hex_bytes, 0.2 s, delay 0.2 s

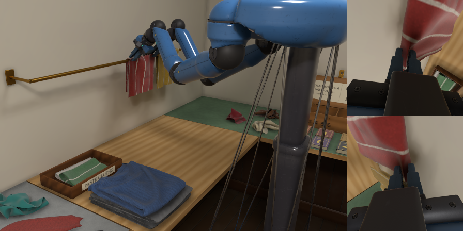R -107 284 1861, -59 71 38, -60 -70 39, 13. L -204 283 1709, -59 71 38, 60 71 -38, 13. Base. Camera 769, 1 33 94, 100 -2 0

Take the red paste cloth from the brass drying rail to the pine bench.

8068007E77E97FE7FEECB7FB7FB7E8800800800EE9800800800
